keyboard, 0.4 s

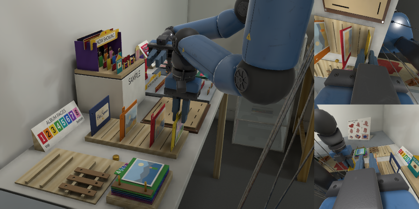R -10 286 951, -31 15 -94, -95 -2 31, 18. L 69 413 814, -5 100 2, 94 5 -33, 16. Base. Camera 509, 0 42 91, 100 0 0

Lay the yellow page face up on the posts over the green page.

L> x16
